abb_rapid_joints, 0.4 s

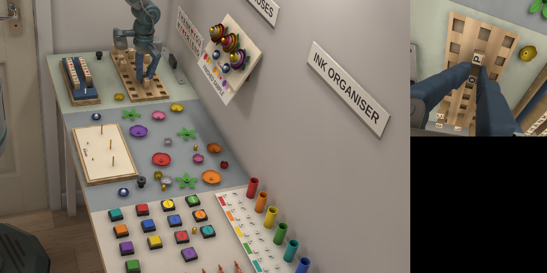R joints 5 56 87 0 36 -79, 645 -55 892, 0 0 -100, -96 28 0, 17. Torso joints 301. Base. Camera -222 -1349 1886, 54 57 -62, 79 -60 13
MoveAbsJ [5.1,56.0,87.5,0.0,36.3,-78.6], vmax, fine, tool0;
g_MoveTo 16.7;
Set_torso [300.5];
Set_base [0.0,0.0,0.0];

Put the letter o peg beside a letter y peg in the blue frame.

MoveAbsJ [5.1,53.1,88.3,0.0,38.4,-78.6], vmax, fine, tool0;
g_MoveTo 0.0;
Set_base [0.2,0.0,0.0];
